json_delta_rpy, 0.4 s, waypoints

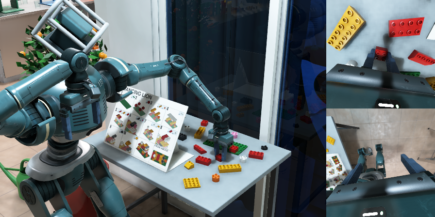R 279 -198 436, 0 0 -100, 1 -100 0, 110. L 397 501 18, 1 1 -100, -96 28 -1, 31. Base. Camera 1107 -982 988, -52 75 -41, 83 55 -3

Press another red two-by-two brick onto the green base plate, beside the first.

{"left": {"position": {"x": 0.0, "y": 0.0, "z": 12.5}, "grip": 0.00}, "base": {"forward": 0.1, "left": -0.1, "turn_left": 0.0}}
